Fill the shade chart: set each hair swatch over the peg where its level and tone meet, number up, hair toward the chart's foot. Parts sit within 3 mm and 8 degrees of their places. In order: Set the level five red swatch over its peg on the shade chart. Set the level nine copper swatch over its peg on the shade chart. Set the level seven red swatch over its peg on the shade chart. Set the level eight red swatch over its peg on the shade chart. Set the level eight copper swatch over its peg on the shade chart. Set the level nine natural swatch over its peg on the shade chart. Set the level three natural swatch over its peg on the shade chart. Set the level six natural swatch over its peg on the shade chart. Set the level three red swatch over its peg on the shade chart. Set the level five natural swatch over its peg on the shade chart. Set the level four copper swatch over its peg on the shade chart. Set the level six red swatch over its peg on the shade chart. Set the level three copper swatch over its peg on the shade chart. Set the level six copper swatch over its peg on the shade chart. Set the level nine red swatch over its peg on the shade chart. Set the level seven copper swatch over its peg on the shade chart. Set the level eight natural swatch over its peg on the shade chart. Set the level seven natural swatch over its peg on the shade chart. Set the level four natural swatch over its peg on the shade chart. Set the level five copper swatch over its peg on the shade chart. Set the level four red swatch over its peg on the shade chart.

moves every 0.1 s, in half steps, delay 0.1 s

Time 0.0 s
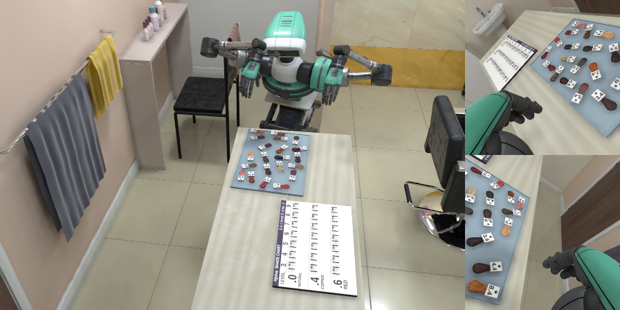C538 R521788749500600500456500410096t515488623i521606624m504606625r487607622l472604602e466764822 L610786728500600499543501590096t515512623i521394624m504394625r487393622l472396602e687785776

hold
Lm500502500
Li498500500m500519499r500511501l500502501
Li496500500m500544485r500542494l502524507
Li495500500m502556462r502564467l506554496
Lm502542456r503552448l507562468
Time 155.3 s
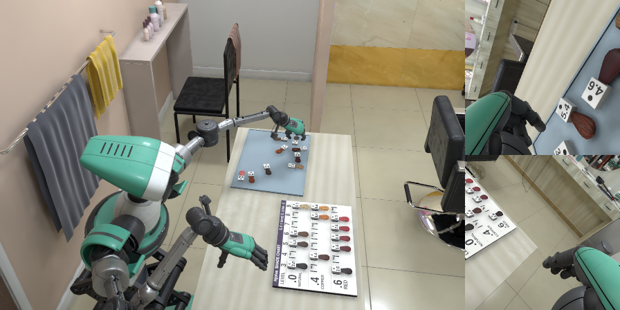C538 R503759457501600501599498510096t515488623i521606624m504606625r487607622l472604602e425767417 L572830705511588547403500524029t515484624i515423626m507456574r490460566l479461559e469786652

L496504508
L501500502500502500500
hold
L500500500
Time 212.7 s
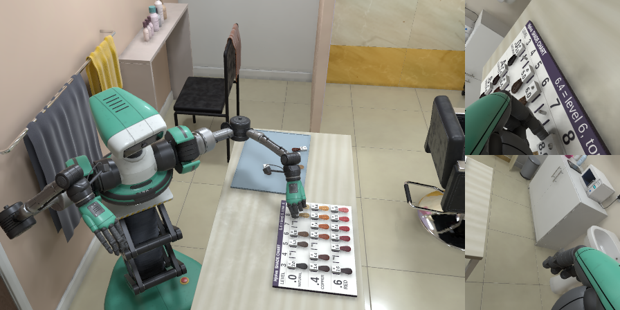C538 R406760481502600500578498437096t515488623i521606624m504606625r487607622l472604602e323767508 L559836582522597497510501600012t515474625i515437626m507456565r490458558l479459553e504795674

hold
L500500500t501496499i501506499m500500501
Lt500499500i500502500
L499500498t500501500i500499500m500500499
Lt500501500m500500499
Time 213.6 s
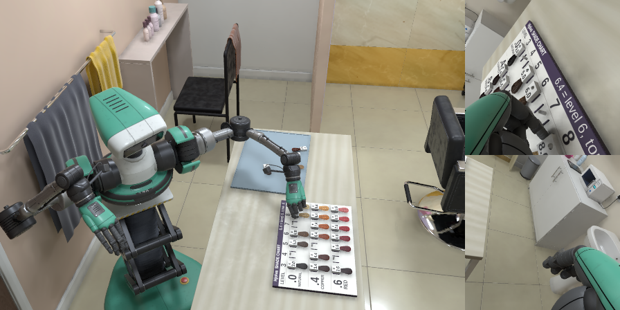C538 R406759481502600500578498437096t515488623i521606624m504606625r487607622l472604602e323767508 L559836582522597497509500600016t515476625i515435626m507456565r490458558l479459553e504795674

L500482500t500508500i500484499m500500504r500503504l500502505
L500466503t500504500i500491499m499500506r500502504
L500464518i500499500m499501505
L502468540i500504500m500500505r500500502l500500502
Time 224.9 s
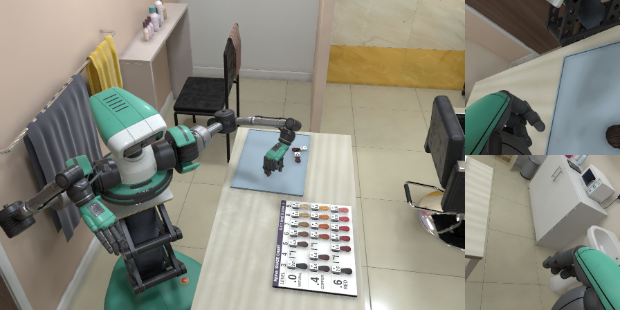C538 R406760481502600500578499437096t515488623i521606624m504606625r487607622l472604602e323767508 L540825637509598482588501548030t515484624i515422625m507457574r490460566l479461559e487792688

L479512583503534500500e476438512
L481520574503530500500e478444508
L485524560501524502500e487450503
L489524546501518502500e493458498
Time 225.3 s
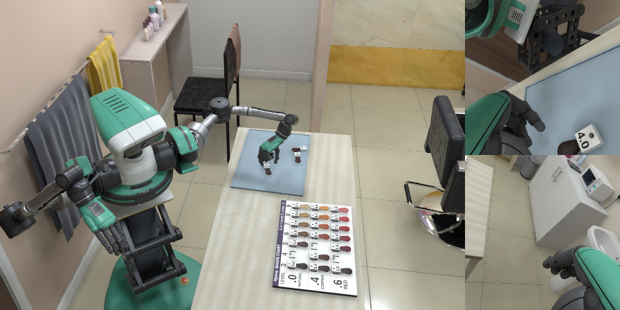C538 R406759481502600500578498437096t515488623i521606624m504606625r487607622l472604602e323767508 L536827655505598482597500525030t515484624i515422625m507457574r490460566l479461559e481780691

L493518532503512500500e496466495
L496510517503508500500e499476496
L498504507e500482497
hold
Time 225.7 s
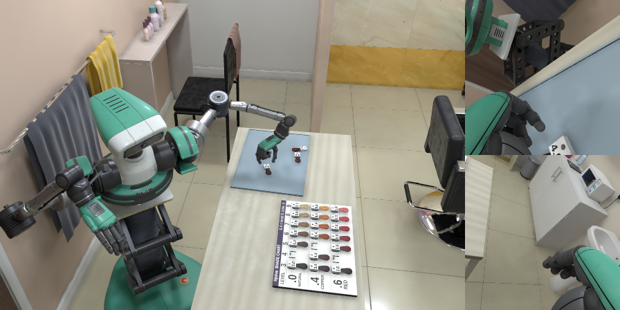C538 R406759481502600500578498437096t515488623i521606624m504606625r487607622l472604602e323767508 L534831662502598482599500515030t515484624i515422625m507457574r490460566l479461559e480773691

hold
hold
hold
hold
L502514499500498500500t500498500i500503500
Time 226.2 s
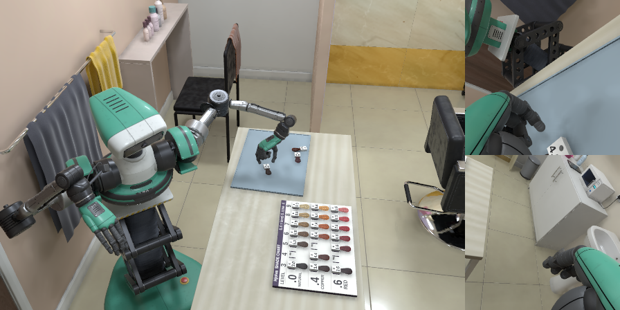C538 R406760481502600500578498437096t515488623i521606624m504606625r487607622l472604602e323767508 L534831662502598483599500515030t515484624i515422625m507457574r490460566l479461559e480771691

L503530497t500496500i500505500
L503528497t500496500
L502518499t500496500i500505500
L500510500t500497500i500505500
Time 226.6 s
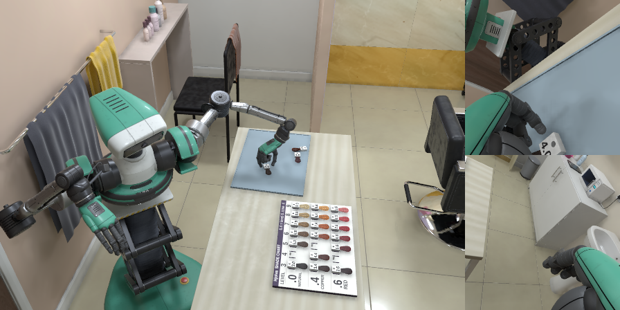C538 R406759481502600500578498437096t515488623i521606624m504606625r487607622l472604602e323767508 L535836662502598483599500516024t515481624i515427625m507457574r490460566l479461559e481772690

Lt500497500
Lt500497500i500505500
Lt500497500i500505500
Lt500496500i500505500
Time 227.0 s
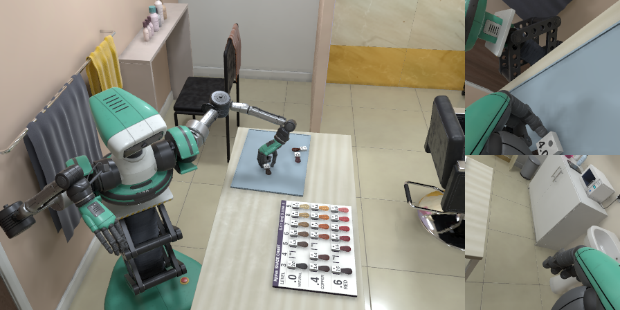C538 R406759481502600500578498437096t515488623i521606624m504606625r487607622l472604602e323767508 L535837662502598483599500516018t515477624i515432625m507457574r490460566l479461559e482773690

Li500505500
Lt499496500i500505500
L498496501t499500500i500502500
L500482500t500495499i501505498m500500499r500500499l500500499
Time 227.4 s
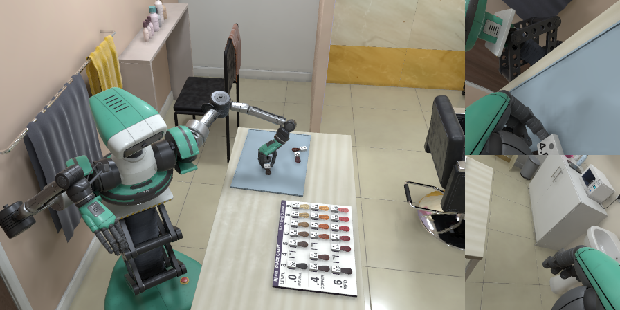C538 R406759481502600500578498437096t515488623i521606624m504606625r487607622l472604602e323767508 L535837662502598483599500516013t515475624i515436626m507457574r490460566l479461559e482773690

L500466497500498500500t501490498i501510497m500500497r500500497l500500497
L501462483500494500500t502487497i502512496l501500497
L505464462500490500500m500500497r500500497
L508464438500484500500t501486497i502512497m500500497r500500497l501499498
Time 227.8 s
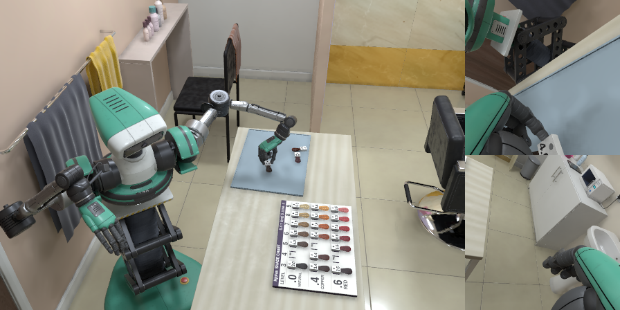C538 R406759481502600500578498437096t515488623i521606624m504606625r487607622l472604602e323767508 L535831659503598483598500519012t515474624i515438625m507457571r490460563l479461557e481772691

L511464417500478500500m500500497l501499498
L513476403500474500500i502512496m500500497r500500497l500500498
L512490396500470500500t501488497i502513496m500500497r500500497l500500498
L514498392498470501500
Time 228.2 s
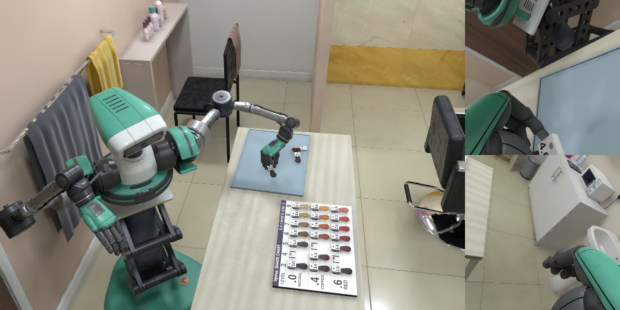C538 R406759481502600500578498437096t515488623i521606624m504606625r487607622l472604602e323767508 L537825641506599484594500535011t515473624i516437626m507456568r490460560l479460554e485771688

L515500391497470500500m500500497r500499498l500499498
L515500391499470498500
L514500392499470498500
L514500392499470498500m500499498r499499499l500499499
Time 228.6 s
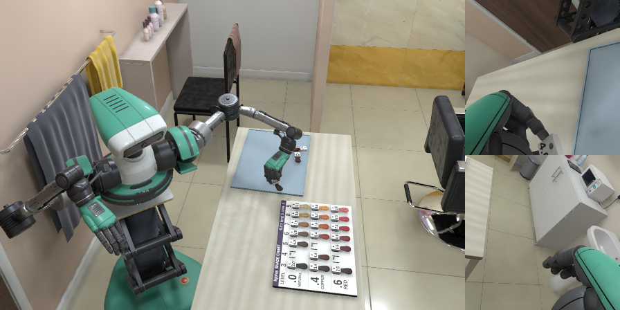C538 R406759481502600500578498437096t515488623i521606624m504606625r487607622l472604602e323767508 L540824617509599486583500555012t515473624i516437625m507456565r490459558l479459552e492773684

L514500392499468498500
L515500391499468498500
L515500391499470498500r500499499l500500499
L515500391499470498500
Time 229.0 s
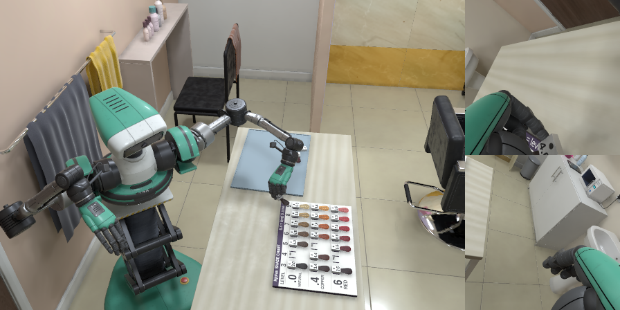C538 R406759481502600500578498437096t515488623i521606624m504606625r487607622l472604602e323767508 L543824593512599489569500573012t515473624i516437625m507455563r490459557l478458552e500775677

L515500391499470498500
L515500391499470498500
L517498389497470497500
L517500389497470497500
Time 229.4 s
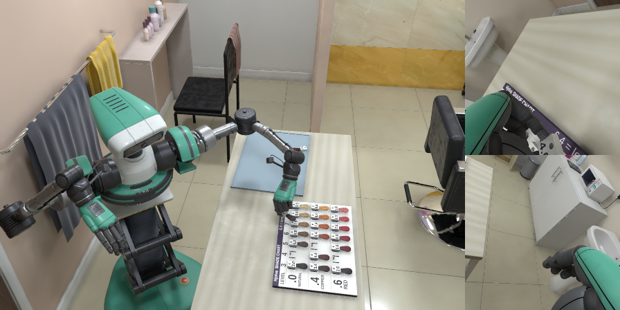C538 R406759481502600500578498437096t515488623i521606624m504606625r487607622l472604602e323767508 L546824570514599492551500586012t515473624i516437625m507455563r490458556l478458551e510779665

L515500391499470498500
L515502393500470497500
L516508401499472496500
L512514414497476497500
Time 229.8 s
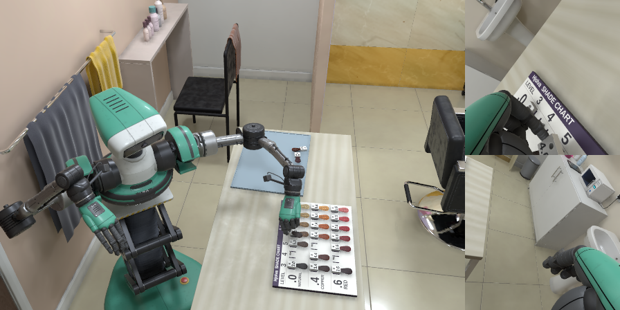C538 R406759481502600500578498437096t515488623i521606624m504606625r487607622l472604602e323767508 L548825546515599495531500595012t515473624i516437625m507455563r490458556l478458551e518788649

L509520430499480498500
L509520448500486497500
L507516465500490497500
L505510481
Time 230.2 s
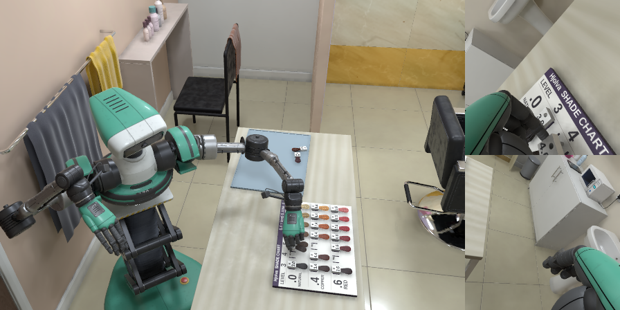C538 R406760481502600500578498437096t515488623i521606624m504606625r487607622l472604602e323767508 L550829533516599497518500598012t515473624i516437625m507455563r490458556l478458551e521793635

L501504492499496498500
hold
L500500500499500498500
hold
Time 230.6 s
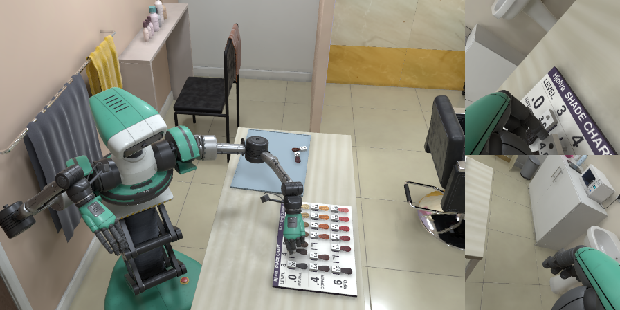C538 R406759481502600500578498437096t515488623i521606624m504606625r487607622l472604602e323767508 L550830531517599497516500599012t515473624i516437625m507455563r490458556l478458551e521794633

hold
L501504502499490490500
L500506500497482481500t502487497r500499499
L499506498496488485500
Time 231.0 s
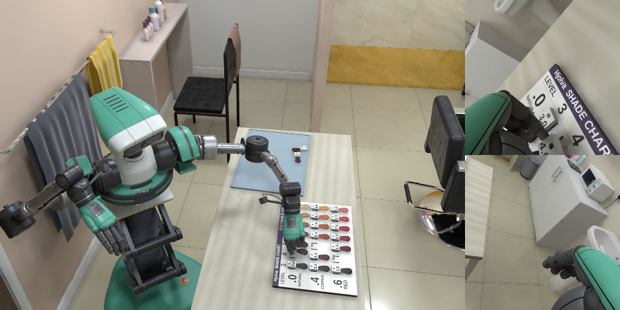C538 R406760481502600500578499437096t515488623i521606624m504606625r487607622l472604602e323767508 L551830531522598497511500599012t515473624i516437625m507455563r490458556l478458551e521794634

L499506498
L501510502
L501514502
L500516500
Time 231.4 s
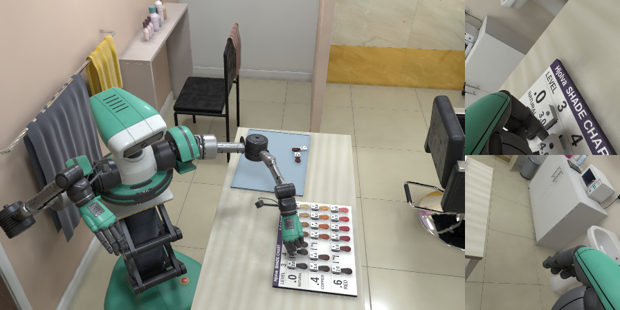C538 R406760481502600500578498437096t515488623i521606624m504606625r487607622l472604602e323767508 L551832530526596496508502600012t516473624i516437625m507455563r490457556l478458551e521794636

L499518498
L499512498
L500506500
L500502503
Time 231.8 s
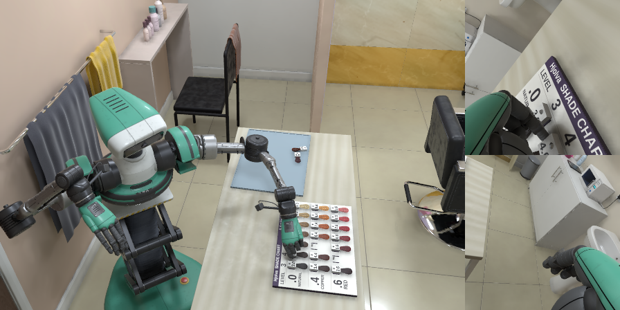C538 R406759481502600500578498437096t515488623i521606624m504606625r487607622l472604602e323767508 L551835530526596496508502600012t516473624i516437625m507455563r490457556l478458551e520794636

L501500504
L501500504
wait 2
Lt501494498i501507498
L500502500t500501500i500501500
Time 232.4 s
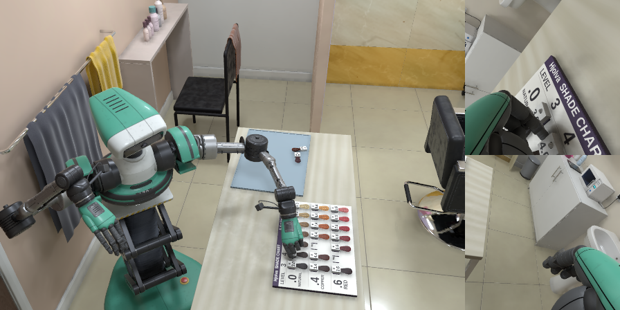C538 R406760481502600500578498437096t515488623i521606624m504606625r487607622l472604602e323767508 L551835531526596496508502600012t516473624i516437626m507455563r490457556l478458551e520794637

Li500499500
Lt500502500i500499500
Lt500502500i500498500
Lt500503500i500498500
Lt500510500i500489499m500501504r500501504l500501503
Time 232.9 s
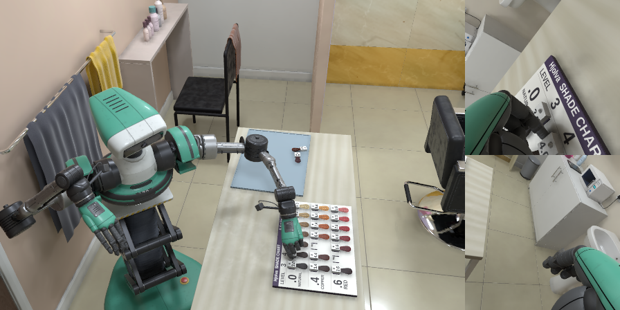C538 R406759481502600500578498437096t515488623i521606624m504606625r487607622l472604602e323767508 L551835531526596496508502600015t516474624i516435626m507455563r490457556l478458551e520794637

L500498500t500514500i500485499m500500506r500501503
L500482500t499515500i499485499m499500507r500502507l501502506
L501464502500498500500i499495500m499500506r500501504l501501503
L503464513500492500500t499503500i500501500m500501505
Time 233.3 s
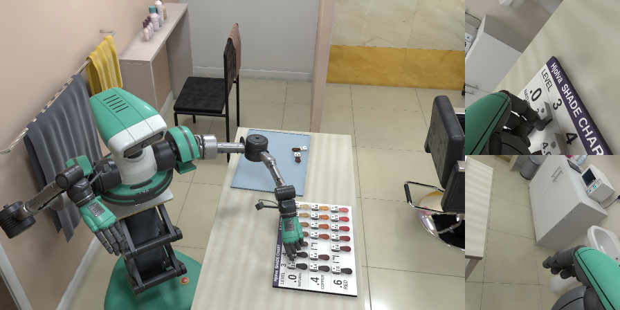C538 R406760481502600500578499437096t515488623i521606624m504606625r487607622l472604602e323767508 L551833531526596497508501600034t516487624i515420625m506456570r490459561l478460555e520794637

L505474527501484502500t500497500r500500502l500500502
L506476542500476503500t500494500m500500502r500500502l500500503
L507476549500472503500r500500502l500500502
L506484535501480502500r500500502l500500502
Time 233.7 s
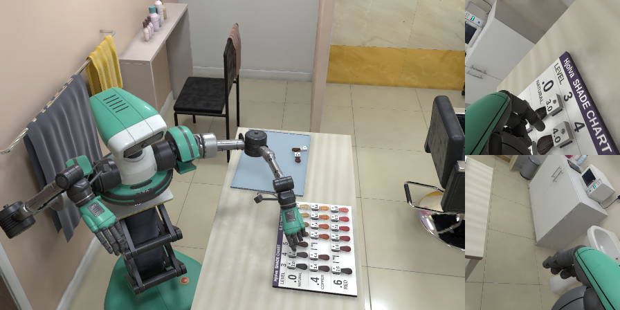C538 R406759481502600500578498437096t515488623i521606624m504606625r487607622l472604602e323767508 L552827538525597500494502600031t515486624i515422625m506457574r490459564l478461558e520791641

hold
Ll501500501
Lr500501501
L501498504500498500500
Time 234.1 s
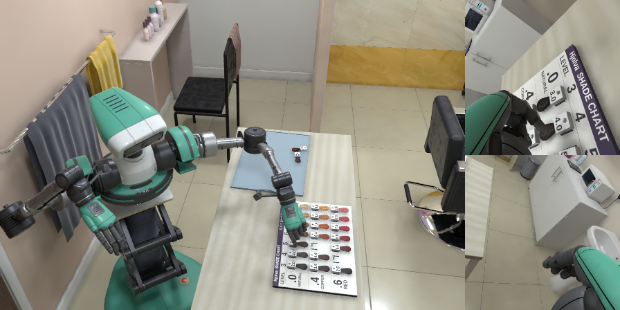C538 R406760481502600500578498437096t515488623i521606624m504606625r487607622l472604602e323767508 L553826540525597502488501599030t515484624i515422625m506456574r490459565l479461559e519790644

L505494527498484501500
L508490553500470503500
L509490563500464503500
L510496565500464503500
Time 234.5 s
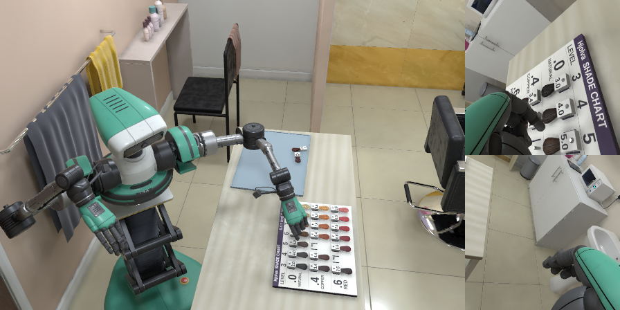C538 R406759481502600500578498437096t515488623i521606624m504606625r487607622l472604602e323767508 L554825548523597505473501596030t515484624i515422625m506456574r490460566l479460560e518788649

L512500563500464503500
L512500563500462503500
L512500563500462503500
L512500563500462503500e480486535
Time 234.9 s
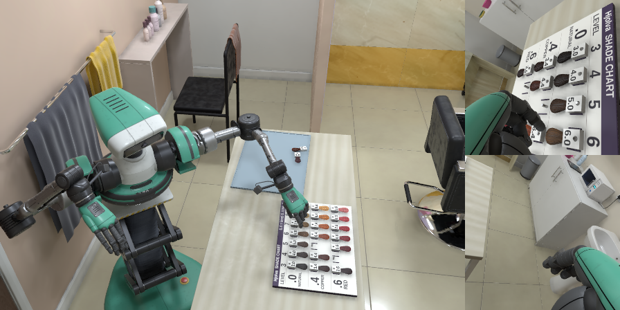C538 R406760481502600500578499437096t515488623i521606624m504606625r487607622l472604602e323767508 L557824562519598510447501585030t515484624i515422625m506456574r490460566l479460560e514783659

L510498565500462503500e479490534
L512498563500464503500
L512500563500464503500
L512500563498462501500
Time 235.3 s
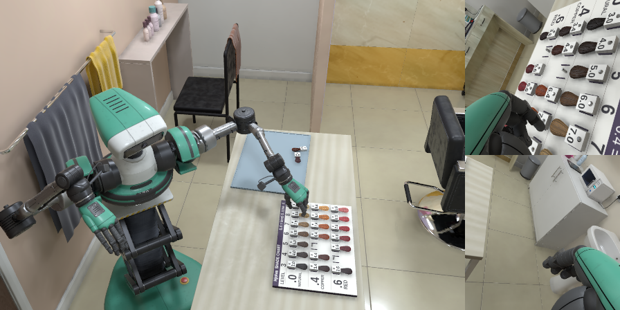C538 R406759481502600500578498437096t515488623i521606624m504606625r487607622l472604602e323767508 L559825576513598513425501567030t515484624i515422625m506456574r490460566l479460560e509779667

L510498565498462501500
L510500565498464501500
L512500563498464501500
L513500565498462501500
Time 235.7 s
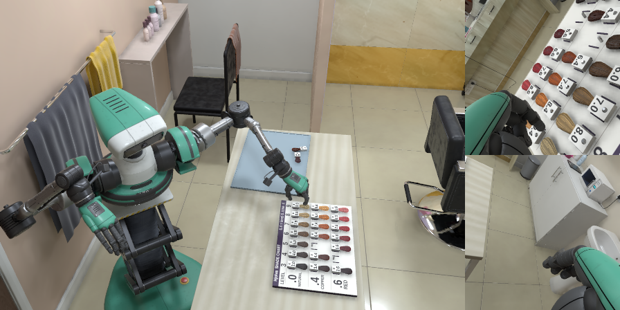C538 R406759481502600500578498437096t515488623i521606624m504606625r487607622l472604602e323767508 L562825590508599514410501543030t515484624i515422625m506456574r490460566l479460560e504775673

L513498565498462501500
L510498565498462501500
L510500565498464501500
L510500565498464501500e481498518
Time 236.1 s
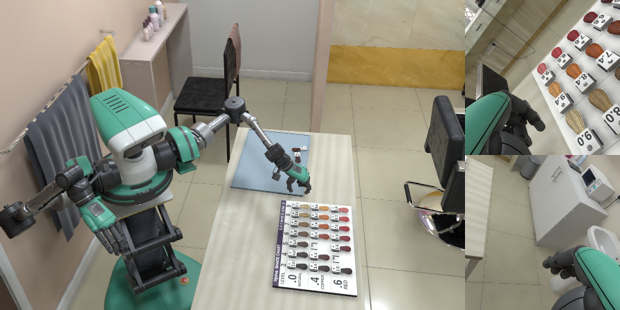C538 R406759481502600500578498437096t515488623i521606624m504606625r487607622l472604602e323767508 L564824604503599514401501516030t515484624i515422625m506456574r490460566l479460560e499772677

L512500563497462500500
L513498565497462500500
L511500566498464501500
L510500565498464501500
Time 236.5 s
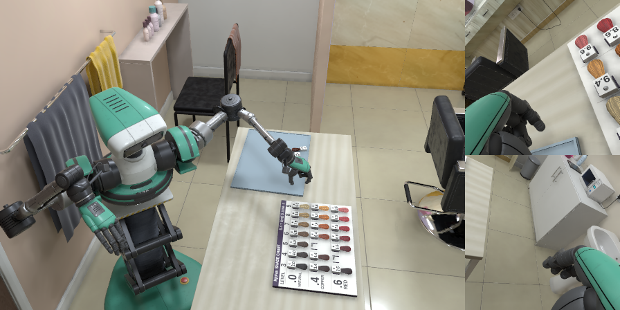C538 R406759481502600500578498437096t515488623i521606624m504606625r487607622l472604602e323767508 L567824619499599512401501488030t515484624i515422625m506456574r490460566l479460560e495771681

L510500565499462498500
L511498566499462498500
L511498566497462500500
L510498565499462498500
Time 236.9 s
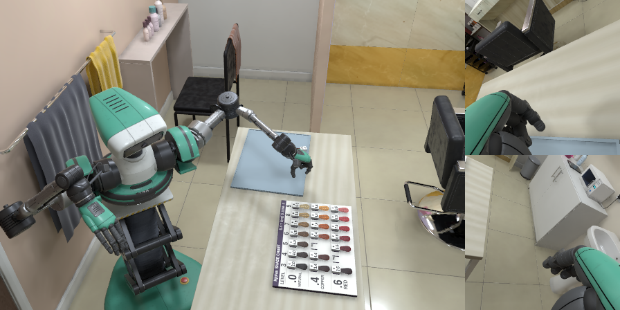C538 R406759481502600500578498437096t515488623i521606624m504606625r487607622l472604602e323767508 L570825633496600509408500460030t515484624i515422625m506456574r490460566l479460560e492770683

L512500563499464498500
L510500565499464498500
L511500566499462498500
L511498566499462498500
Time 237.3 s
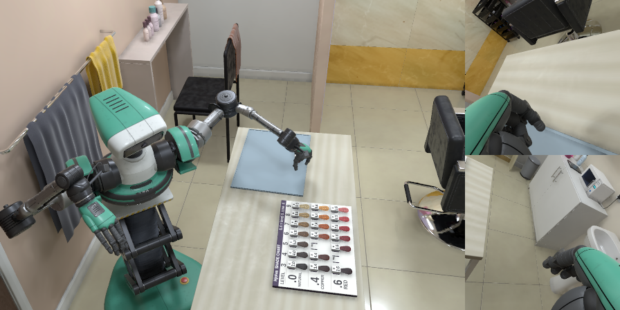C538 R406759481502600500578498437096t515488623i521606624m504606625r487607622l472604602e323767508 L572825647495600506423500436030t515484624i515422625m506456574r490460566l479460560e490769684

L510498565499464498500e498504501
L510500565500464497500e501508502
L510500565499462496500
L510498565499462496500
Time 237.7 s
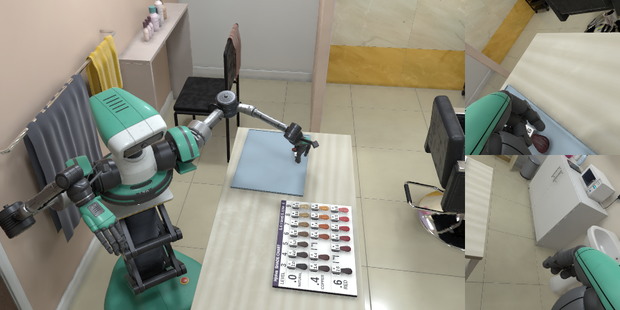C538 R406759481502600500578498437096t515488623i521606624m504606625r487607622l472604602e323767508 L575825661495600503444500417030t515484624i515422625m506456574r490460566l479460560e490769684

L510500565500464497500
L510500565500464497500
L510502565500462497500
L510504565500462497500
